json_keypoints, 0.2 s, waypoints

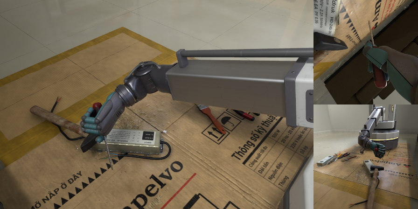R 791 258 166, 73 67 -14, -66 65 -37, 0, tips 40 89 60, 21 30 73, 5 29 74, -8 26 68, -21 28 64. Camera 325 434 655, 51 -53 -68, -72 -69 0
{"arm": {"points": [703.1, 177.7, 183.2, 797.6, 251.0, 169.7, 784.3, 264.1, 162.3], "thumb": [40.1, 89.4, 60.0], "index": [20.5, 30.3, 73.0], "middle": [5.2, 29.0, 73.9], "ring": [-8.0, 26.0, 68.0], "little": [-21.1, 27.7, 64.2]}}

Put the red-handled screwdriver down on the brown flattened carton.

{"arm": {"points": [706.7, 162.6, 190.2, 797.7, 241.2, 184.1, 784.4, 253.4, 175.6], "thumb": [38.5, 89.8, 59.6], "index": [18.0, 31.8, 70.6], "middle": [5.2, 28.4, 74.4], "ring": [-8.2, 26.0, 67.6], "little": [-20.8, 27.6, 64.3]}}
